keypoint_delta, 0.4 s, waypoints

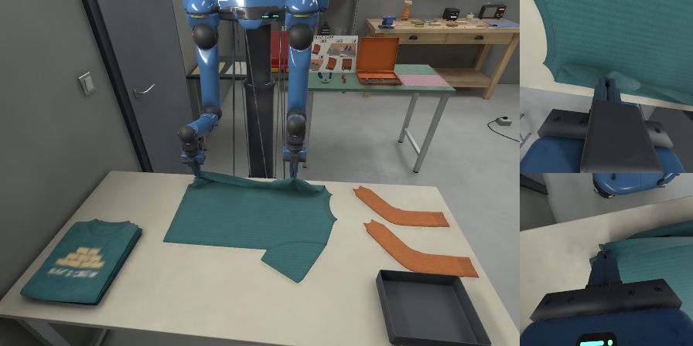R -321 833 1075, 1 99 11, 99 1 -11, 4. L 124 770 970, -1 100 -9, -99 0 11, 6. Base. Camera 907, -2 62 79, 100 3 0

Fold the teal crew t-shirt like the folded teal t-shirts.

R497512477506498513497498514 L492537436501500541510500541 B500500500
